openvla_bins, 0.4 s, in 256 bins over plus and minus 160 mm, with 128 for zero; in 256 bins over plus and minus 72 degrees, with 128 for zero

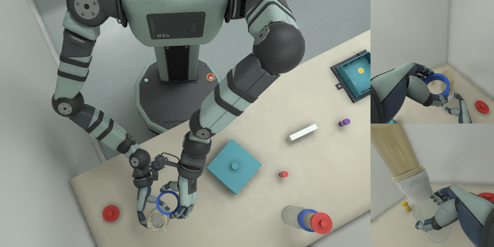R -87 309 1002, 70 68 21, -67 73 -15, 64, tips 13 1 104, 18 77 105, 3 78 105, -11 77 102. L -45 211 818, -60 43 68, -42 -89 19, 59, tips 13 -6 104, 17 -78 106, 4 -78 105, -11 -74 102. Base. Camera 1906, 1 -21 -98

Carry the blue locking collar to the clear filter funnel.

122 113 131 128 128 127 155 128 128 128 128 128 128 128 128 128 128 128 128 128 128 128 128 128 128 138 128 127 127 128 129 127 128 128 128 128 129 128 145 137 127
